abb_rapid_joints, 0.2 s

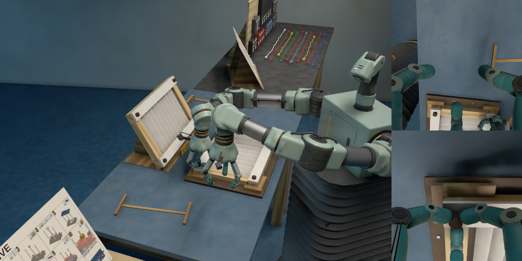R joints 82 43 -75 90 -142 122 -17, 555 -275 875, 4 -3 -100, -94 -35 -3, 14, tips 0 -16 132, 12 7 132, -13 7 131. L joints 108 8 -92 59 -118 123 7, 586 41 1031, 0 0 -100, 100 -4 0, 68, tips 0 42 147, 37 -21 146, -36 -21 146. Torso joints 280. Base. Camera 1050 1111 1886, -28 -82 -50, -94 33 0
T_ROB_R: MoveAbsJ [82.0,42.6,-75.1,89.6,-141.6,122.4,-17.4], vmax, fine, tool0;
T_ROB_R: g_MoveTo 13.6;
T_ROB_R: Set_thumb [0.0,-15.9,132.1];
T_ROB_R: Set_index [11.9,7.0,131.8];
T_ROB_R: Set_middle [-12.8,7.4,131.5];
T_ROB_L: MoveAbsJ [107.9,8.4,-91.9,59.5,-117.9,123.1,7.1], vmax, fine, tool0;
T_ROB_L: g_MoveTo 68.3;
T_ROB_L: Set_thumb [0.0,42.0,146.7];
T_ROB_L: Set_index [36.8,-21.3,146.3];
T_ROB_L: Set_middle [-36.2,-21.0,146.1];
Set_torso [280.3];
Set_base [0.0,0.0,0.0];

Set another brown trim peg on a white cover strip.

T_ROB_R: MoveAbsJ [81.9,42.7,-75.1,89.6,-141.6,122.3,-17.3], vmax, fine, tool0;
T_ROB_R: g_MoveTo 13.1;
T_ROB_R: Set_thumb [0.0,-16.9,131.6];
T_ROB_R: Set_index [11.9,7.5,131.8];
T_ROB_R: Set_middle [-13.3,7.4,131.5];
T_ROB_L: Set_thumb [0.0,41.5,146.6];
T_ROB_L: Set_index [37.2,-21.2,146.4];
T_ROB_L: Set_middle [-36.0,-21.0,146.2];
Set_base [0.0,-0.1,0.0];
